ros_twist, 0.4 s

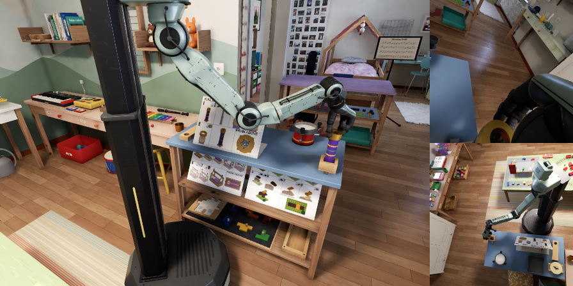R 802 -7 200, -1 1 -100, 96 27 0, 51, tips 19 19 148, 31 89 150, 8 90 149, -13 48 78. Base. Camera 109 -903 665, 12 88 -46, 99 -15 -2

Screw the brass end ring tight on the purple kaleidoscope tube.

twist: {linear: {x: 0.002, y: 0.000, z: -0.001}, angular: {x: -0.01, y: 0.00, z: -1.33}}
gripper: {position: 0.035}
thumb: {thumb_x: -0.001, thumb_y: 0.013, thumb_z: -0.001}
index: {index_x: -0.001, index_y: -0.010, index_z: -0.003}
middle: {middle_x: -0.002, middle_y: -0.010, middle_z: -0.003}
ring: {ring_x: 0.000, ring_y: 0.000, ring_z: -0.009}
cmd_vel: {linear: {x: 0.000, y: 0.000}, angular: {z: 0.000}}
